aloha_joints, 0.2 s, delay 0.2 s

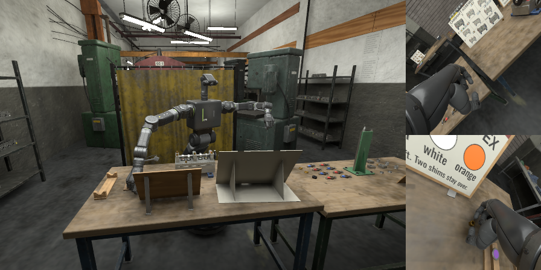R joints 64 74 -88 47 91 -31 17, 445 -741 5, 0 0 -100, 78 -63 0, 12, tips 17 28 106, 18 66 108, 7 43 74, -10 40 66, -22 39 60. L joints 43 88 -35 113 103 -57 -19, 413 359 204, 5 -4 -100, -77 63 -7, 12, tips 17 -28 107, 18 -66 108, 6 -43 74, -10 -40 66, -22 -39 60. Torso joints 289. Base. Camera 1452 -964 590, -81 53 -26, 55 84 -1
[0.742, 1.538, -0.603, 1.968, 1.800, -0.987, -0.326, 0.13, 0.017, -0.028, 0.107, 0.018, -0.066, 0.108, 0.006, -0.043, 0.074, -0.010, -0.040, 0.066, -0.022, -0.039, 0.060, 1.125, 1.284, -1.532, 0.812, 1.586, -0.538, 0.293, 0.13, 0.017, 0.028, 0.106, 0.018, 0.066, 0.108, 0.007, 0.043, 0.074, -0.010, 0.040, 0.066, -0.022, 0.039, 0.060, 0.289, 0.000, 0.000, 0.000]

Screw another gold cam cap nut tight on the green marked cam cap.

[0.742, 1.538, -0.603, 1.968, 1.801, -0.987, -0.326, 0.13, 0.017, -0.028, 0.107, 0.018, -0.066, 0.108, 0.006, -0.044, 0.073, -0.010, -0.040, 0.066, -0.022, -0.039, 0.060, 1.105, 1.269, -1.528, 0.792, 1.604, -0.521, 0.279, 0.11, 0.017, 0.030, 0.106, 0.018, 0.064, 0.108, 0.007, 0.043, 0.075, -0.010, 0.040, 0.066, -0.021, 0.039, 0.060, 0.289, 0.000, 0.000, 0.000]
